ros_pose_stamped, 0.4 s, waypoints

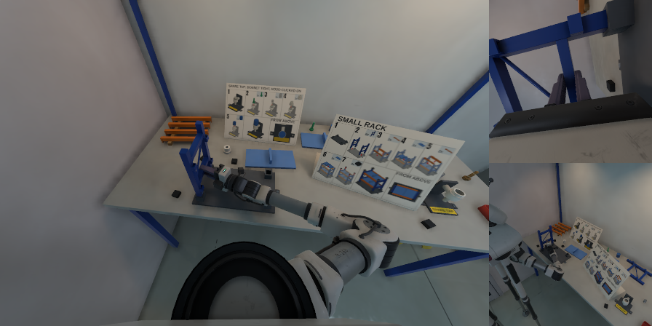R 677 166 113, 46 89 1, 0 1 -100, 18. Base. Head 0 49. Camera 249 -1 639, 66 -1 -75, -1 -100 0
pose: {position: {x: 0.6767, y: 0.1657, z: 0.1126}, orientation: {x: -0.685, y: 0.168, z: -0.165, w: 0.689}}
gripper: {position: 0.0176}
base: {forward: 0.0000, left: 0.0000, turn_left: 0.000}
head: {pan: -0.008, tilt: 0.847}

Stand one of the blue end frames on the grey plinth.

pose: {position: {x: 0.6767, y: 0.1657, z: 0.1016}, orientation: {x: -0.684, y: 0.168, z: -0.165, w: 0.690}}
gripper: {position: 0.0003}
base: {forward: -0.0001, left: -0.0002, turn_left: 0.000}
